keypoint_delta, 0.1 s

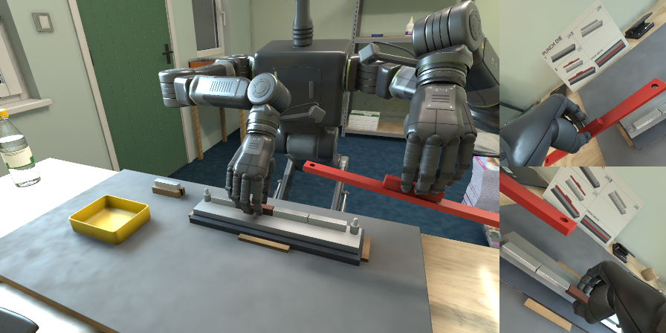R 7 325 496, 0 100 0, -40 0 -92, 21, tips 15 28 124, 21 64 125, 4 64 125, -12 63 122, -28 65 109. L 232 217 381, 0 100 0, 40 0 91, 7, tips 13 -34 124, 22 -56 125, 4 -57 125, -13 -57 123, -27 -53 109. Base. Camera 1190, -2 43 90, 100 4 0

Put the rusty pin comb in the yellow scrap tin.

R500501500498501493503500505t500504500i500496500m500496500r500495500l500494500 L500499500497500494503500507t497487496i499505498m501505498r501504499l499499500 B500500500
